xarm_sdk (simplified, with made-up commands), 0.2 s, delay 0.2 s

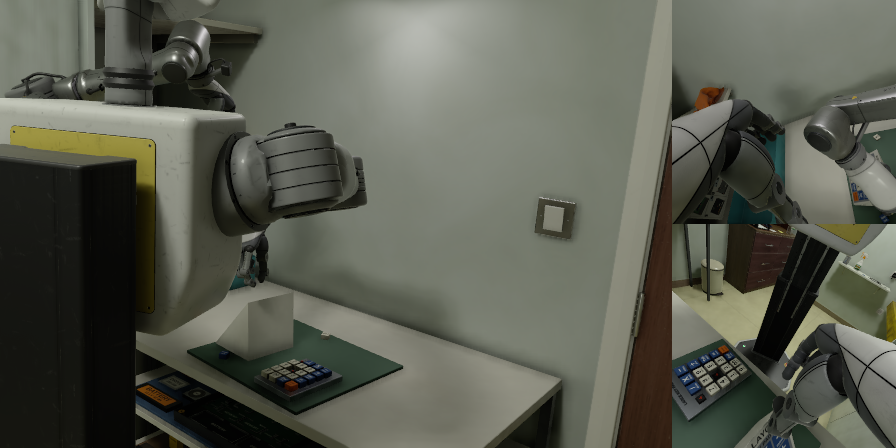R 562 39 193, 0 -21 -98, -100 5 -1, 13, tips 16 30 122, 18 71 124, 7 47 80, -11 44 71. L 591 160 493, 0 0 -100, -100 0 0, 104, tips 9 10 133, 25 -112 135, 6 -113 135, -11 -113 131. Base. Camera -667 -537 621, 93 30 -20, 32 -94 7
right.set_servo_cartesian([561.8, 39.0, 192.6, -179.6, -12.1, -93.2])
right.set_gripper_position(106)
right.move_thumb(16.3, 30.1, 122.1)
right.move_index(18.1, 71.4, 123.9)
right.move_middle(7.1, 46.9, 80.3)
right.move_ring(-10.5, 43.6, 71.2)
left.set_servo_cartesian([591.1, 160.0, 492.9, 179.9, 0.0, -90.0])
left.set_gripper_position(850)
left.move_thumb(8.8, 9.9, 133.1)
left.move_index(24.9, -112.5, 134.8)
left.move_middle(6.5, -112.6, 135.3)
left.move_ring(-11.4, -113.3, 131.3)
base.move(0.0, 0.0, 0.0)

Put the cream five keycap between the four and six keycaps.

right.set_servo_cartesian([606.0, -23.6, 224.3, -180.2, -12.2, -134.6])
right.set_gripper_position(105)
right.move_thumb(16.5, 30.3, 122.2)
right.move_index(18.1, 71.3, 123.8)
right.move_middle(7.1, 47.0, 80.4)
right.move_ring(-10.5, 43.6, 71.3)
left.set_servo_cartesian([590.9, 159.9, 493.0, 179.8, 0.0, -90.0])
